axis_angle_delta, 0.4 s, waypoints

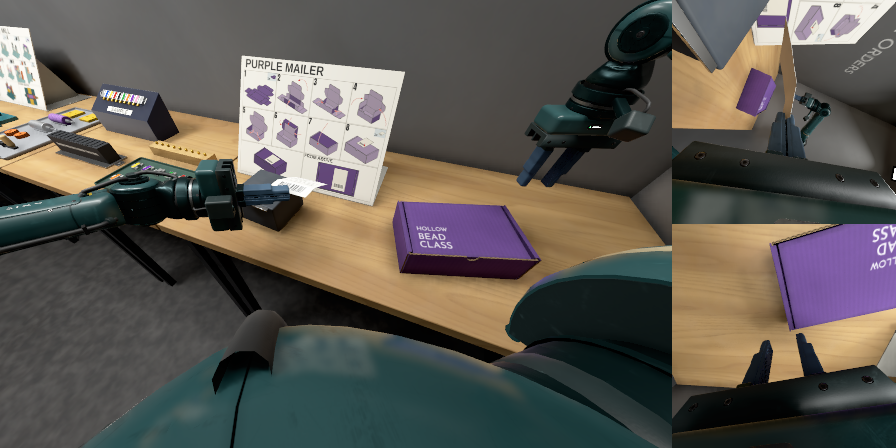R 328 -475 150, -1 -1 -100, 34 94 -1, 34. L 426 -18 144, -4 -99 -12, 16 -13 98, 0. Base. Head -16 48. Camera 105 -22 400, 65 -19 -74, -28 -96 0

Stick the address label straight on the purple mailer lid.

right position: 0.0 0.0 -0.1
left position: -6.6 -13.0 -0.1; rotation: 0.00 0.01 1.00 9.1; gripper: 0.0
base: 0.0 0.0 0.0
